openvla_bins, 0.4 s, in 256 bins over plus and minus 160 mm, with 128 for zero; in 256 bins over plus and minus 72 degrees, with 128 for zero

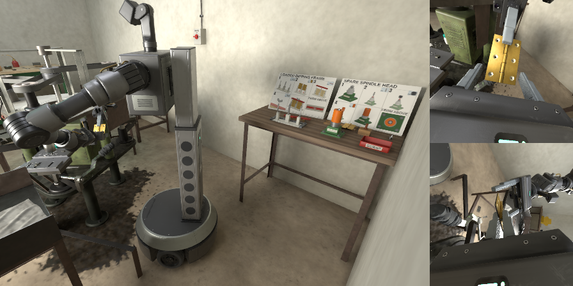R -682 -105 1289, 18 83 -53, 12 -56 -82, 8. L -668 -42 1250, -19 -7 98, 98 -8 19, 80. Base. Camera 1330, 0 -90 -44

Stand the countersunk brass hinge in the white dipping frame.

128 128 128 128 128 128 1 131 130 110 127 128 127 184 128 128 128
